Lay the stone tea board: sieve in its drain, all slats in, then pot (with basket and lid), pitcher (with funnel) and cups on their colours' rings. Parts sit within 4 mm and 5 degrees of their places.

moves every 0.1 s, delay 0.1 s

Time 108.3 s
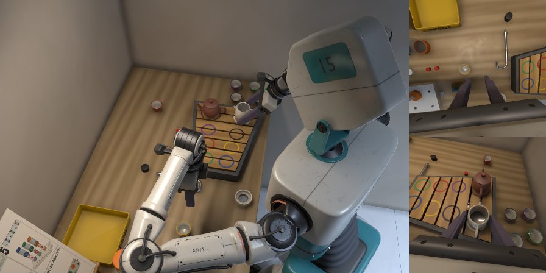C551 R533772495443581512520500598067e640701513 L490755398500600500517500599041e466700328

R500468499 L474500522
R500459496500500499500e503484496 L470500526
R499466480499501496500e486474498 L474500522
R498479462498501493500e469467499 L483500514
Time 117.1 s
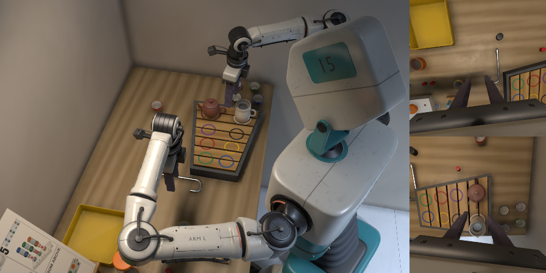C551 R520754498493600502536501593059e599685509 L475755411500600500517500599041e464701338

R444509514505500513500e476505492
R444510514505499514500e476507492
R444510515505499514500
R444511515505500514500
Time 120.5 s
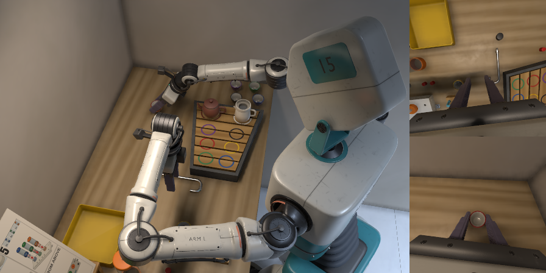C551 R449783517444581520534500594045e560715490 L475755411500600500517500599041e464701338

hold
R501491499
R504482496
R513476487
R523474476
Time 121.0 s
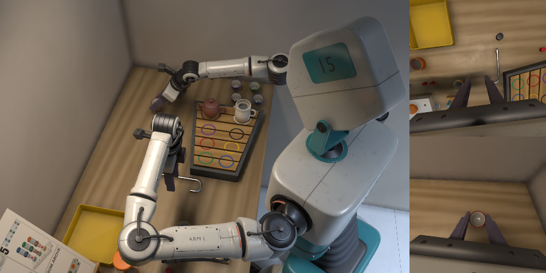C551 R451778515444581520534500594045e561712492 L475755411500600500517500599041e464701338

R531477468499501499500
R536483464499501499500e526466515
R537488463
R537490462
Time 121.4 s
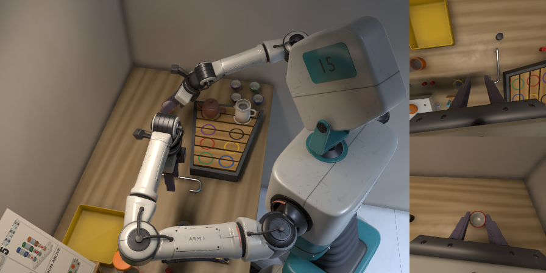C551 R465768501444580521535500594045e573698500 L475755411500600500517500599041e464701338

R537492461
R537493461
R537494461500501499500e512482500
R537495461e509483498
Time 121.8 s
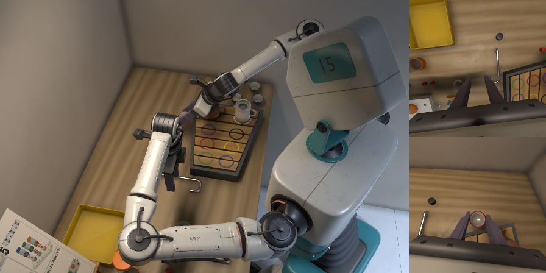C551 R481765484444581521535500594045e581689503 L475755411500600500517500599041e464701338

R537498462e506488498
R535501464e503491498
R525507473e498497498
R515511483e495502498
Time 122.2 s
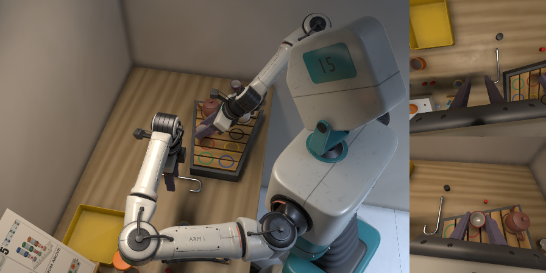C551 R496764468445581521535500594045e584683502 L475755411500600500517500599041e464701338

R507509492
R503504497
hold
hold
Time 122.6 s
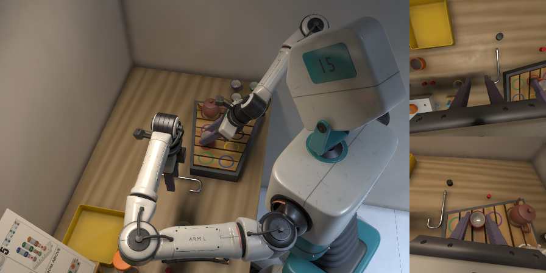C551 R499767465445581521536500593045e583684502 L475755411500600500517500599041e464701338

hold
R500505500
R500509500
R500509500
R500507500
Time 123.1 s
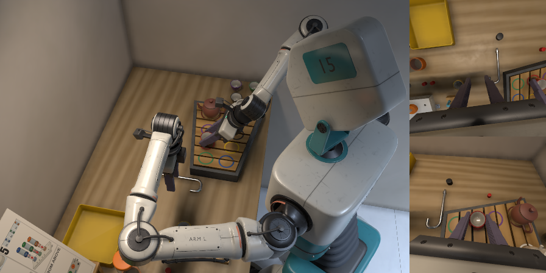C551 R499769465445581521535500594045e582685502 L475755411500600500517500599041e464701338

R500505500
R500502500500500500511
hold
hold
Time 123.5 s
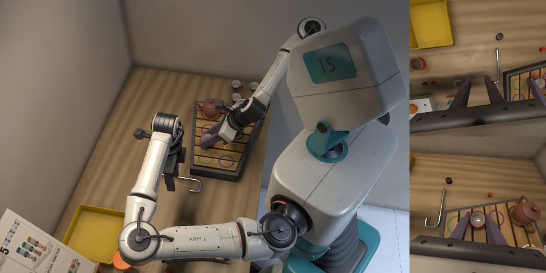C551 R499771465445581521535500593045e582686502 L475755411500600500517500599041e464701338

hold
hold
hold
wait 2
R500492500 L503505492
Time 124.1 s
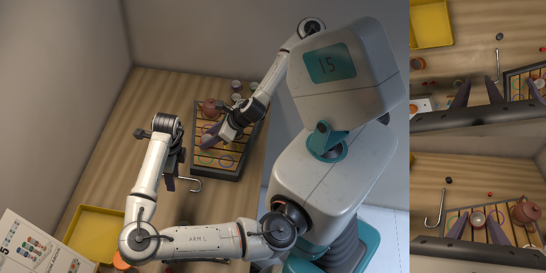C551 R499771465445581521535500594056e581686502 L475755411500600500517500599041e464701338

R500482500 L506512481500499500518
R502471501499500499500e512481498 L509519470500497500500
R507464504498500496500 L511525462500496499500
R516462511498500494500 L512528459500496499500
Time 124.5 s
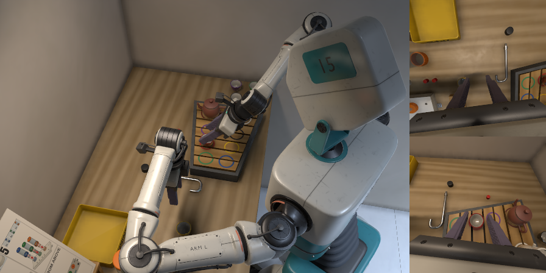C551 R500762465446582520535500594056e584682502 L478762401500600500514500599059e465704330

R525467519497500492500 L512528461500496500500
R532477525496500491500 L510524471499497500500
R537486529496500490500 L506519482
R540493531496500488500 L502511492
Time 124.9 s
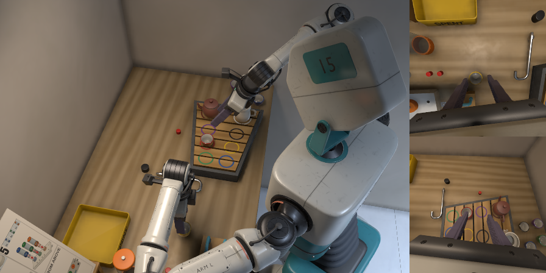C551 R512749474457589516535501594056e600676506 L483773386500600500509500600059e471710313

R540498532496501488500e534506508 L501504497
R541502532496501488500
R541503531496500487500
R541505531496500487500
